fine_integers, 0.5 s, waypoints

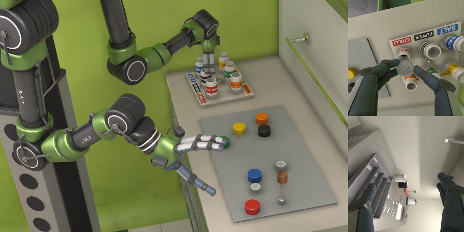R 532 -257 405, 98 -6 -20, 20 -2 98, 126, tips 0 -75 146, 12 74 147, -12 74 147. L 274 613 135, 1 0 -100, -19 98 0, 27, tips 0 23 144, 12 -21 146, -12 -22 146. Base. Camera 836 -1210 1246, -31 76 -57, 95 31 -10
53166,-25724,40455,13961,13038,10643,12610,0,-7486,14558,1151,7367,14672,-1152,7367,14672,27372,61303,13457,-2987,31217,-60,2685,0,2263,14404,1152,-2069,14605,-1151,-2195,14635,0,0,0

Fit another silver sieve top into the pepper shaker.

53151,-25736,40454,13949,13025,10646,12610,0,-7483,14560,1151,7360,14675,-1151,7360,14675,24439,68067,13551,-4910,31092,28,1205,0,613,13854,1151,-619,14105,-1152,-495,14035,14,13,-2
